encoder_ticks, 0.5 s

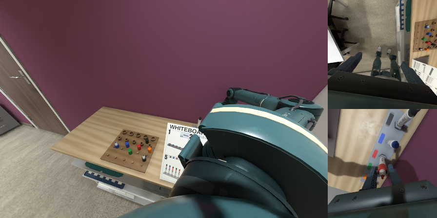R joints 104 117 -117 67 90 -75 -109, 111 -741 135, 1 0 -100, 87 -49 0, 34. L joints 125 38 -98 105 -60 97 -113, 393 140 443, 0 0 -100, 0 -100 0, 110. Torso joints 487. Base. Head -52 36. Camera 83 -69 630, 50 -64 -59, -79 -62 0
3233,3381,720,2816,3071,1200,809,34,3469,2486,939,3248,1366,3148,763,110,487,0,0,2048,1457,2458

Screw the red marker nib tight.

3233,3380,719,2815,3071,1201,808,20,3469,2485,938,3248,1366,3148,763,110,487,0,0,2048,1457,2458
